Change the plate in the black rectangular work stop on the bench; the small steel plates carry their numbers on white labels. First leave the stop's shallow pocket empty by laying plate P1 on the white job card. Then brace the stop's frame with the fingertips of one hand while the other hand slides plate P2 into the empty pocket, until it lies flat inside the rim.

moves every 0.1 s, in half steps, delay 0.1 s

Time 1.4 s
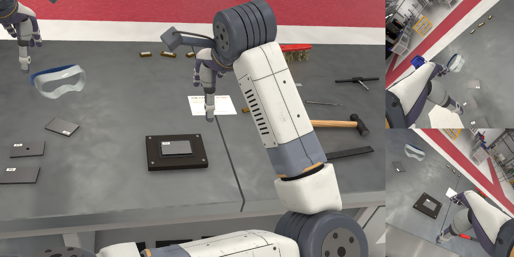C540 R517597390500600500483500599096t515488623i521606624m504606625r487607622l472604602e557601314 L420598418500600500517500401096t515512623i521394624m504394625r487393622l472396602e356562346

hold
B500495500
B500484500
B500469500
B501455501
B501445501
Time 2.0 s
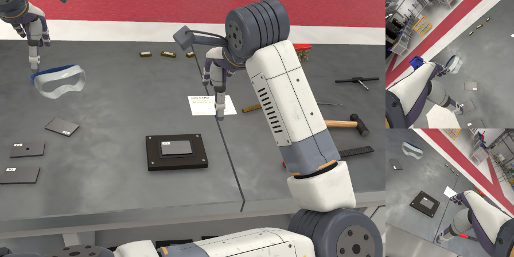C540 R524596391500600500483500599096t515488623i521606624m504606625r487607622l472604602e563601315 L427597419501600500517500401096t515512623i521394624m504394625r487393622l472396602e362562347

B500443501
B500446500
B501455500
B501466501
B500482501
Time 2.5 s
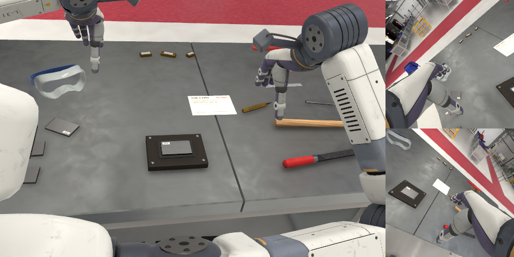C540 R553597397499600500483500599096t515488623i521606624m504606625r487607622l472604602e591601320 L456597424500600500517500402096t515512623i521394624m504394625r487393622l472396602e390562352

hold
hold
hold
hold
hold
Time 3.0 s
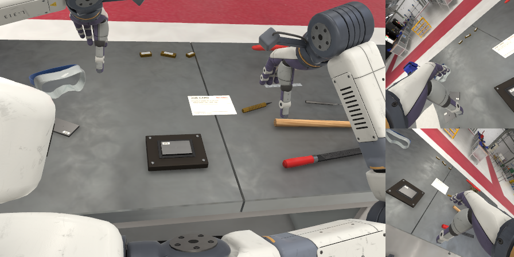C540 R554596397500600500483500599096t515488623i521606624m504606625r487607622l472604602e595601321 L457597425500600500518500402096t515512623i521394624m504394625r487393622l472396602e394562353

hold
hold
hold
hold
hold
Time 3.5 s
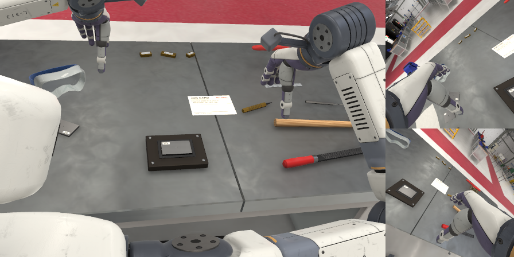C540 R555597397500600500483500599096t515488623i521606624m504606625r487607622l472604602e595601321 L458598425500600500518500402096t515512623i521394624m504394625r487393622l472396602e394562353

hold
Ri499500500m500493500r500499500
Ri497500500m500467494r500480501l501492504
Ri495500500m501444473r501448487l503463506
Ri495500500m502448456r502437457l507439486
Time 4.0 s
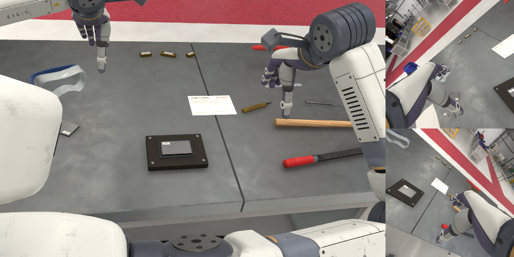C540 R555597397500600500483500599093t515488623i519606624m504586623r487595623l472600605e595601321 L458598425500600500518500402096t515512623i521394624m504394625r487393622l472396602e394562353

Rm501470460r502456447l506444457
Rr502484459l505472452
Rm501498492r501498486l501496471
Rm501500494r500500498l500501493
Rr500500498l500500498
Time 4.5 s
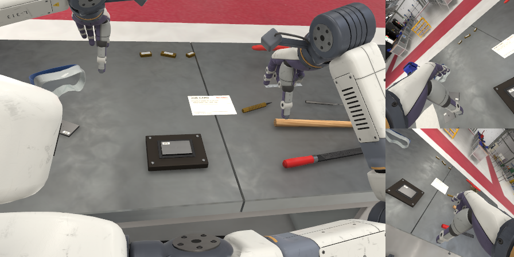C540 R555597397500600500483500599072t515488623i515605624m506543578r490540570l479539562e595601321 L458598425500600500518500402096t515512623i521394624m504394625r487393622l472396602e394562353

Rm500500497r500500498l500500498
Rr500500498l500500498 Li499500500m500508500r500503501
Rr500500498 Li497500500m500530494r500525500l501510505
Li495500500m501553474r501555484l504540505
Li495500500m502552453r502560458l507562484
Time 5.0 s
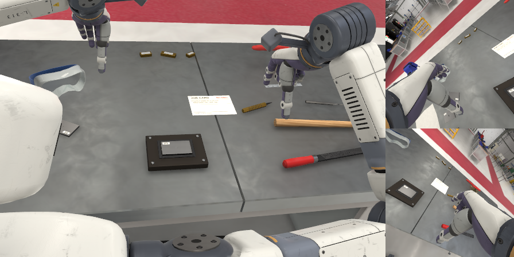C540 R555597397500600500483500599072t515488623i515605624m506543574r490540567l479539560e595601321 L458598425500600500518500402093t515512623i519394624m504413623r487408623l472401605e394562353

Lm502532456r503540446l506553457
Lr501514461l503526455
Lm501501492r501501483l500504472
Lm500500498r500500495l500500493
Ll501500498
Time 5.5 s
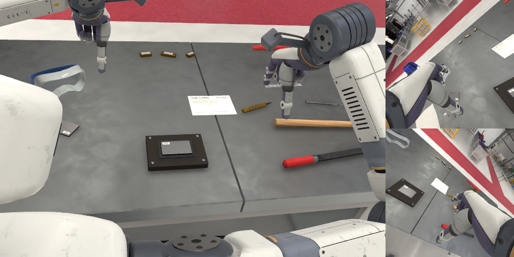C540 R555597397500600500483500599072t515488623i515605624m506543574r490540566l479539560e595601321 L458598425500600500518500402072t515512623i515395624m506456575r490460568l478461562e394562353

R496504502t500508502i500486502 L497504500t500492502i500514502l501499497
R483516507500500503500t500512501i500483498 L488518503500502497500t500488501i500517498
R465530514498500506500t500512501i500485496 L475534507499506494500t500488501i500516496
R448544521497500510500t500510498i500488486 L460552511498510489500t500490498i500512486
R434556526497500515500t500509493i500495492 L451564514499514484500t500491493i500505492
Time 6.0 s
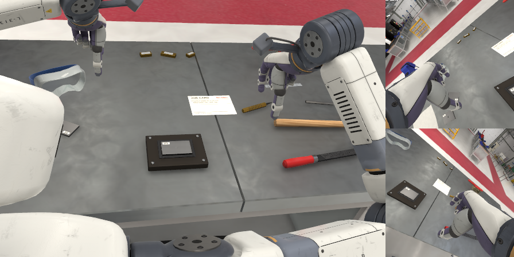C540 R550601399497600499483500599051t515500624i515587622m506543574r490540566l479539560e595603322 L455602425503600500514500401050t515500624i515413621m506456575r490460566l479461559e390564353

R427564529497500518500t500512486i500496492 L443572513500516480500t500488486i500504492
R428562527498500520500t500509494i500499501 L443572513498518479500t500491494i500501501
R430564528496500522500t500499500i500499498 L443576513499520477500t499501500i500501498
R430564528496500522500t500500498i500499498 L443576513499522474500t500500498i500501498
R430564528498500523500t500501497i500499500 L444576516499522474500t500499497i500501500
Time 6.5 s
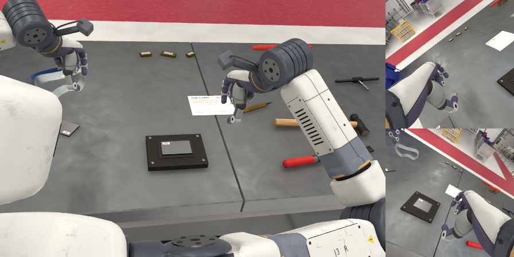C540 R530618406479598496483501599037t515511617i515581613m506543574r490540566l479539560e591613329 L441622429521598497498497400037t515490617i515419613m506456575r490460566l479461559e369580352

R430566528498500523500t500500497i500501500 L444576516498522476500t500500497i500499500
R433568528496500522500t499501499i500499499 L448580514499522477500t500499499i500501499
R436572528496500522500t500503501i501495498m500500499r500501498l500501499 L452580512499520477500t500497501i501504498m500500498r500500499l500500499
R440576525499500519500t500502496i500500498m500501500r500501500 L457582511498516482500t500498496i500500498m500500499r500499500l500501500
R449578520498500516500t500502499i500498500m500500499r500500499l500500499 L466580510501512486500t500498499i500502500
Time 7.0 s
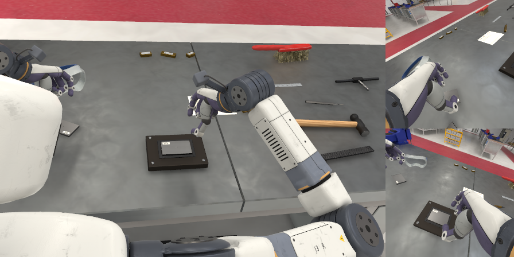C540 R511636413460591493482500598033t515513614i516578611m506544574r490540565l479539559e584627335 L427643432540591489478499403033t515487614i516422611m506456574r490460566l479461559e355601346

R465574514497500510500t500498499i500503500m500500501r500500501l500500501 L478570506500508490500t500502498i500498500m500500501r500500501l500500501
R480564508t500499498i500501500 L488556503t500501498i500499500
R492546504t500499498 L497540500t500501498
R500532500502500501500 L501528498
R501516498
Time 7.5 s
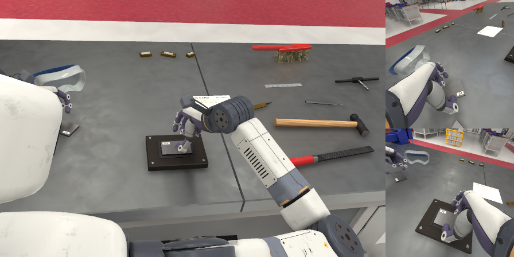C540 R504652416454588491482500598034t515513610i516580611m506544575r490540566l478539560e579637334 L423658433545588487473500404034t515487610i516420611m506456574r490460567l479461560e354613344

hold
hold
hold
R500512500 L498512499
R500524500 L498524499
R498528499 L498530499
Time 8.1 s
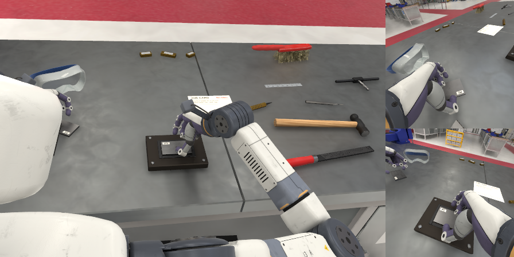C540 R504655416454588492482500598034t515513610i516580611m506544575r490540566l478539560e579638333 L423661433545588487473500404034t515487610i516420611m506456574r490460567l479461560e355614344

R499522502500502500500 L500524500
R500518500 L500518500
R500514500 L500512500
hold
R500508500 L500506500
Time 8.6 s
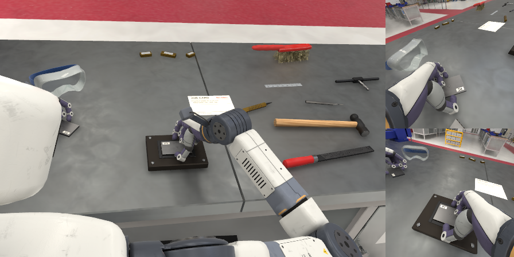C540 R504659416454588492483500599034t516513609i516580611m506544575r490540566l478539560e579640332 L423665433545588487473500404034t516487609i516420611m506456574r490460567l479461560e355617344

hold
Ri499500500
Rt500505497i500495497 Lt500495497i500505497
Lt501494497
Rt500505498
Rt500506499i500502500 Lt499500500i500499500
Rt500503499i501497499m500500499r500500499l501500499 Lt499498500i500502500m500500499r500500498l500500499
Rt500505499i501494499m500500497r500500497l501500498 Lm500500497r500500497l500500497
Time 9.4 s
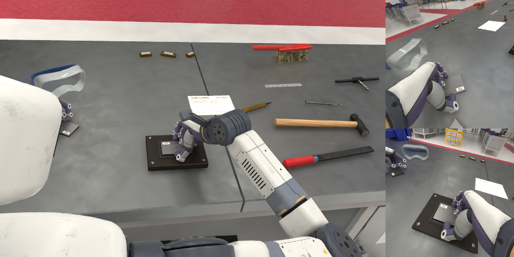C540 R504660416454588492483500599028t516517607i516577608m506544575r490540566l478539560e579640331 L423666433545588487473500404029t516483607i516423608m506456574r490460566l479461560e355617344

Rt500506499i501490498l501500497 Lt501496499i501505498
Rm500500497r500500497 Lm500500497r500500497
Rt500507498m500500497r500500497l501500497 Lt501495499i501505499m500500497r500500497l501499498
Rt500508498m500500497r500500497 Lt500495499m500500497l501499498
Rm500500497r500500497l500500498 Lt499495499r500499498
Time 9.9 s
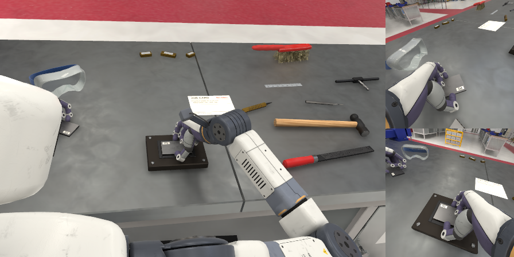C540 R504660416454588492483500599028t516517607i516577608m506544571r490540563l479539557e579640331 L423666433545588487473500404028t517483607i516423607m506456570r490460562l478461557e355617344

Rm500500497r500500497l500500498 Ll500500499
R500496500 L500498500
R499488502m500500497r500501497l500501498 L500492500
R501476506 L500486500
R505466511m500500497l500501498 L500478500t501494498i501506498m500500499r500499499l500500499
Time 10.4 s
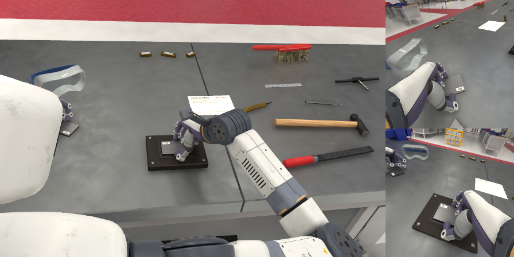C540 R504659416454588492483500599028t516518607i516577608m506544566r490540559l479540553e579640332 L423665433545588487473500404028t516483607i516423608m506456568r490459561l478460555e355617344

R517460532500504500500 L502468501t501493498i501507498m500500498r500499498
R526460556500508500500m500501498r499501499l500501499 L506458499500496500500m500500497l500499498
R535472577500512500500 L520450492502492501500t500493498i501509497r500499498
R543486590500514500500 L537446483500490503500t500492498m500499497r500499498l501499498
R546494597500516500500r500502499 L556454474500486503500e500454507
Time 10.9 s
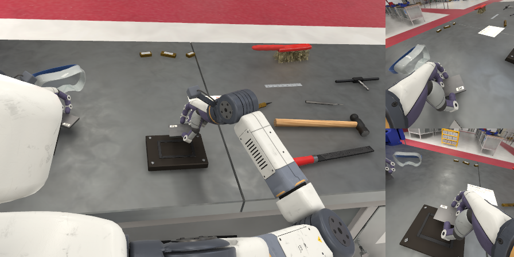C540 R509651427453588494488501599028t516518607i516577608m506545563r490541557l478541551e575637339 L425656433545589489476500403027t516482607i516423608m506456566r490458559l478459553e354612344

R545498594501518498500 L567470469500484503500
R544500596503520500500 L573486467500482503500m500500499r499499498l500499499
R544500596503520500500 L575494465499480504500
R544500596501520498500 L577496465499478504500
R545504594501520498500 L576496466500478503500
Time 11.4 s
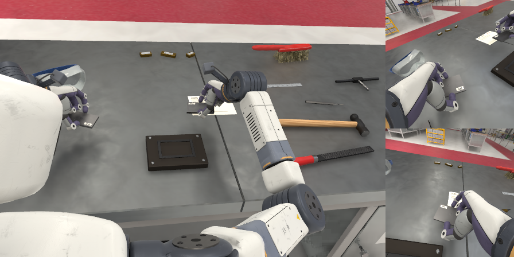C540 R521650454453588501504501600028t516518607i516577608m506545563r490543556l478542551e565635353 L442650425543590496491500400028t516482607i516423608m506455563r490457556l478458551e357603347

R543518590501518498500 L575500465500480503500
R539534583501516498500 L575498465499480504500
R525548558501512498500 L576498466499482504500
R513552529503510500500 L573498467500484503500
R507544510 L563498471499486502500
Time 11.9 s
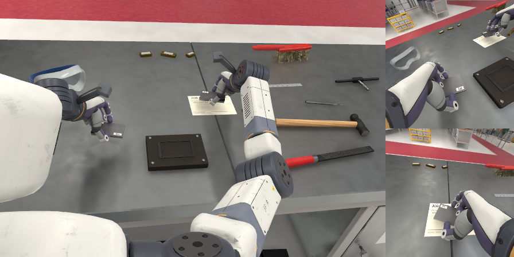C540 R530657476453588507518501598028t516518607i516577608m506545563r490543556l478542551e551628366 L463650416540592503509500400028t516482607i516423608m506455563r490457556l478458551e370601354

R503530502 L549498476499490502500
R500516500 L535498483
R498512499 L524498488502498501500
L512498494500498500500
R501502498 L505500496
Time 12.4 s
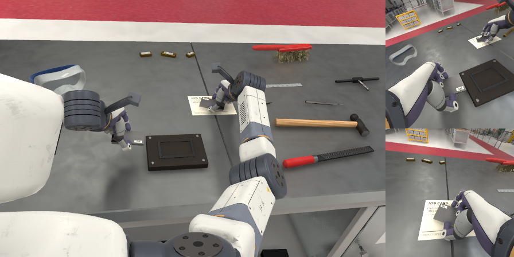C540 R531665477454588510520500598028t516518607i516577608m506545563r490543556l478542551e549630366 L475649411538592507517500401028t516482607i516423608m506455563r490457556l478458551e381601358

L500500500
hold
Rt500506498i501494498
Rt500502499i500498499 L504500501
R500500500t500499500i500501500 L509500501
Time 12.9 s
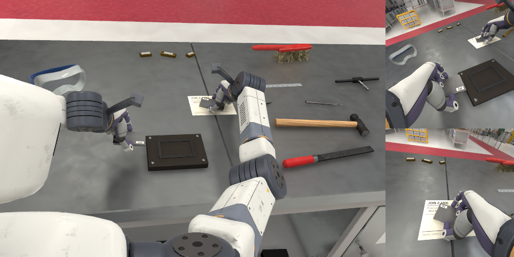C540 R531665477454588510520499598028t516518607i516577608m506545563r490543556l478542551e549630366 L476650411538592506518500402028t516482607i516423608m506455563r490457556l478458551e381601358

R500496500t499496502i499503502 L510500503
R500490500t499495504i499505505 L512500501
R500484500t499491511i499512515m500499505r500498504l500499502 L514500501
R498478499t500488515i500509515m500498507r500499503l501498505 L516500502
R500468497t499492512m500498508r500498507l500499504 L519500504
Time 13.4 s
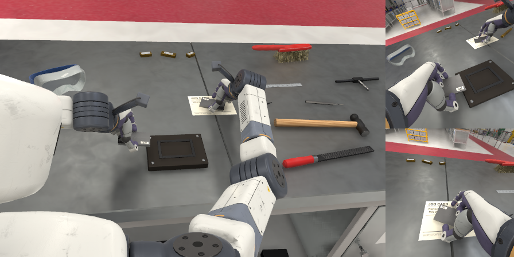C540 R531663477454588510520500598040t515510615i515587619m506544565r490542558l478541552e549630366 L479650411538592506517500402028t516482607i516423608m506455563r490457556l478458551e384602359

R500456490500498500500t501494506i501502503m500500506r500500504 L522500504
R495448466500492503500t501499502i500502501m500501504r500500504l500500502 L526502504
R489446440499488504500m500501503r500500502 L529502504
R487462416500484507500t500499500r500500502e566522446 L532502503
R483482404499480509500t499499500r500500502l500500502 L534502505
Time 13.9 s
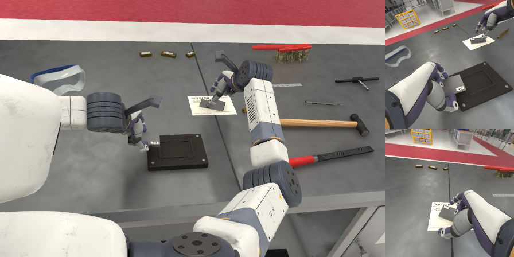C540 R530650468452587507515500599050t516503625i515592625m506544574r490541564l478540557e556630362 L486651413538592506517499402028t516482607i516423608m506455563r490457556l478458551e391602360

R482496398499478509500r500500502 L531504505
R482500398500478510500r500499501 L529504504
R481502400499478512500r500499501 L522504504
R479502399497476510500l501499501 L520502502
R479504399499478509500 L518502503
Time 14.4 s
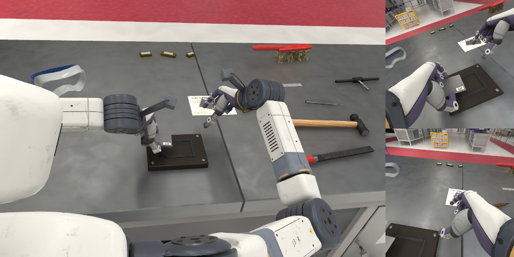C540 R525649441444583497496500600051t515502625i515592625m506544574r490540566l478540559e572637344 L493652414538592506517499402028t516482607i516423608m506455563r490457556l478458551e399603361

R481510403499482509500 L515504503
R486520421500486507500 L512504501
R489528440499490504500 L509504501
R495530466 L506506502
R498528486499498502500 L504506501
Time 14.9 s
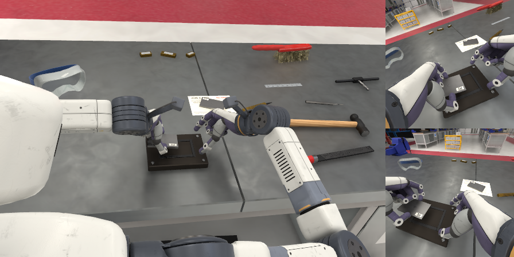C540 R521654420441580490483500599051t515502625i515592625m506544574r490540566l479539560e582638328 L497653415538592506517500402028t516482607i516423608m506455563r490457556l478458551e403604361

R498522496 L503506500
R500514500 L500504500
R500508500 L500502500
hold
Rt498500500
Rt499503500i500497500
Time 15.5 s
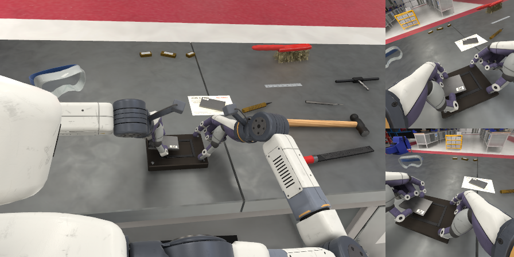C540 R521657419441580489483500598051t517502625i515592625m506544574r490540566l479539560e582640325 L497655415538592506518500402028t516482607i516423608m506455563r490457556l478458551e404604361

Rt499508500i500492500m500500497r500500497l500500498 L500500500
Rl501500497 L502510501503496500500
Rt499506500i500495500m500500497r500500497 L506518502504492501500
R500508500t498501500i499499500m500500497r500500497l501500497 L507520500503494502500e514518498
Rt498499500i499501500m500500497l500501498 L506516502e510524497
Ri499502500m500500498r500501498 L506514502e505524496
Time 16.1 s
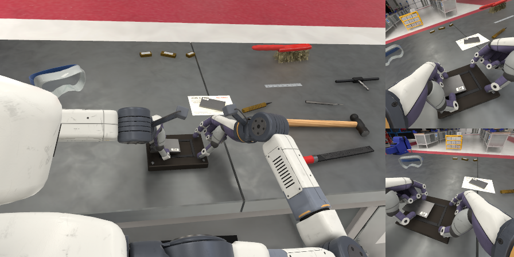C540 R521657419440580490483500598043t518507625i516587625m506544570r490540562l479539556e582640325 L498658415537592510521502402028t516482607i516423608m506455563r490457556l478458551e406607361

Rt497498500m500500501r500501500l500501501 L509508501e510520497
Rt498497500r500501501l500500502 L515506503
Ri500503500m500500502r500500502 L519504504
Rm500500502 L520502502
Rr500500502l500499501 L522502504
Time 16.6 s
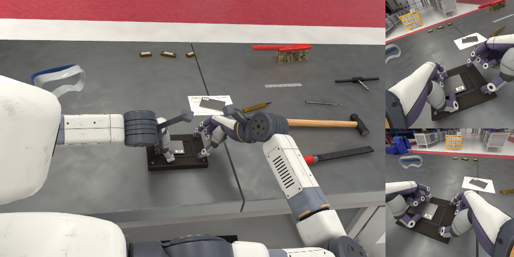C540 R521657419441580490483500598045t517506625i516588626m506544570r490541563l479540557e582640325 L502660415537592510521502402028t516482607i516423608m506455563r490457556l478458551e409611360

Ri499502500m500500502 L519502504
Rl500500501 L516502505
Rt497497500 L515502503
L512504504
Rr500499501
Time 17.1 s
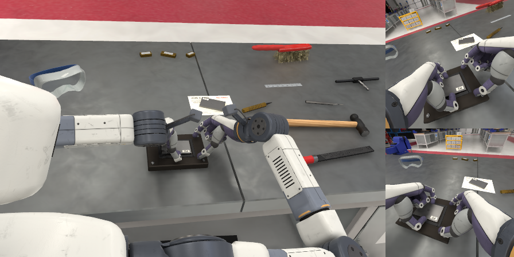C540 R521657419440580490483500598046t517505625i516589626m506544573r490541564l478539558e582640325 L506660416537592510521502402028t516482607i516423608m506455563r490457556l478458551e414611359

L502502501
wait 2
Lt500496499i500505498
L502500501t499500500i500501500
Rm500500501l501500501 L502496501t500502500i500498500
L502492501t499505503i499496504
L502488501t499507508i499490511m500501503r500501502l500501501
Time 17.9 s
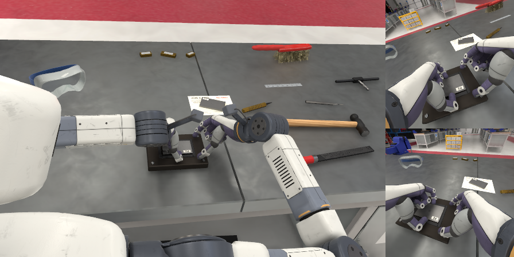C540 R521657419440580490483500598047t517505625i516589626m506544573r490540565l479540558e582640325 L507660416537592510521502402028t516482607i516423608m506455563r490457556l478458551e415611359

R500506500 L500486500t500510514i500490516m500500506r500502505l501502505
R502494501 L497476500t500510514m500500506r500501504l500501503
R504480501 L490466500m500500506r500502506l501502505
R516458502501500496500 L475452497499500502500t501503504i500498502m500501505r500501505l500501504
R531444505503500490500t500499500i500501500m500500501r500500501 L459444492498502506500t500502501m500501504
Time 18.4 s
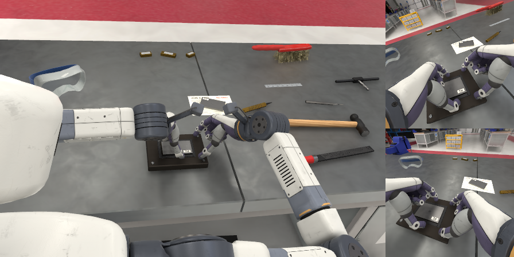C540 R521655419441580489483500598049t515503625i515590626m506544574r490540565l479540559e582639326 L506654416537592510521502402048t516496623i516411625m506456570r490458561l478460555e414608360

R551438507503498482500 L441440492497502510500m500500503
R568438512504498478500 L431444490496504512500r500500502l501500501
R578442515505500476500 L424448489495504511500t499501500
R577450513505500476500 L427454489495504511500l501500501e438472497
R565458510503500482500 L438462490496502509500e449478495
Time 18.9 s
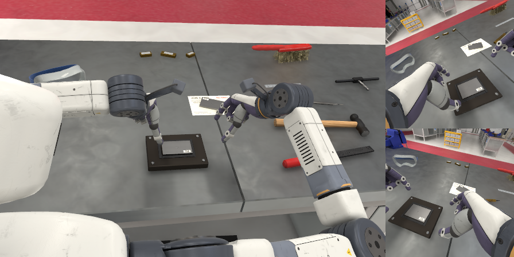C540 R536640422454588492482500598050t515503625i515591626m506544574r490540566l479540559e586628329 L490639413530595507519501402050t515498624i515408626m506456574r490459566l479461559e400597361

R547470507501500488500e506474505 L454474492498502506500e464486496
R528484506 L474486496
L491496499499500502500
hold
hold
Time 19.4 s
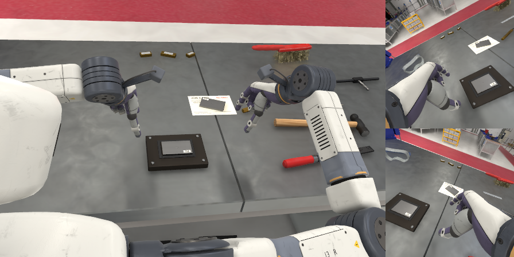C540 R547633424463593493482500598050t515503625i515591626m506544574r490540566l479540559e588622330 L479633411525597505518500402051t515498624i515408626m506456574r490459566l479461559e391594360

L502500501
R500500500
hold
hold
hold
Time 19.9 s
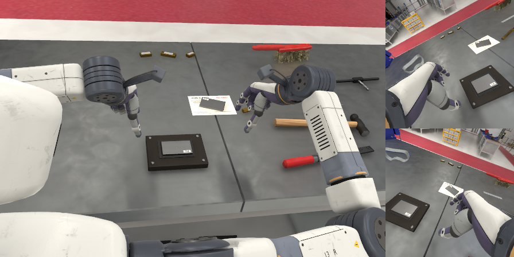C540 R547633424463593493482500598050t515503625i515591626m506544574r490540566l479540559e588622330 L479633412525597505518500402051t515498624i515408626m506456574r490459566l479461559e391594360

hold
hold
hold
hold
hold
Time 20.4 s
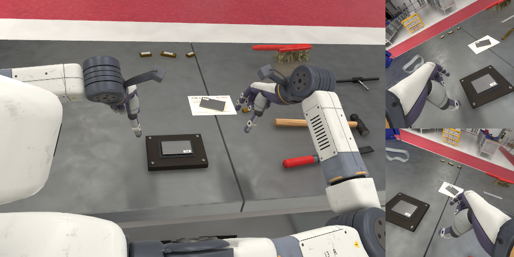C540 R547633424463593493482500598050t515503625i515591626m506544574r490540566l479540559e588622330 L479633412525597505518500402051t515498624i515408626m506456574r490459566l479461559e392594360

done
